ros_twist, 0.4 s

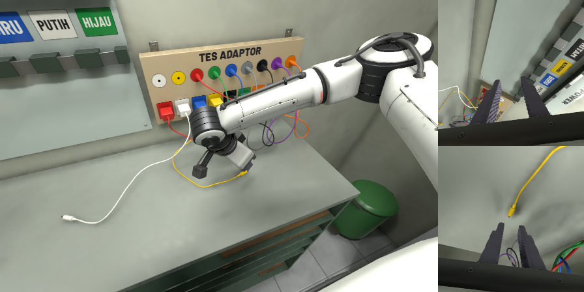R 479 -248 67, 23 -51 -83, 94 35 5, 28. L 488 360 245, 86 -50 -12, 38 45 81, 40. Base. Head -22 43. Camera 147 -31 497, 68 -27 -68, -38 -93 0

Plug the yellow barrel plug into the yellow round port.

right_twist: {linear: {x: 0.000, y: -0.003, z: -0.038}, angular: {x: 0.01, y: 0.00, z: -0.02}}
right_gripper: {position: 0.028}
left_twist: {linear: {x: 0.000, y: 0.000, z: 0.000}, angular: {x: 0.00, y: 0.00, z: 0.00}}
left_gripper: {position: 0.040}
cmd_vel: {linear: {x: 0.000, y: 0.000}, angular: {z: 0.000}}
head: {pan: 0.00, tilt: 0.00}
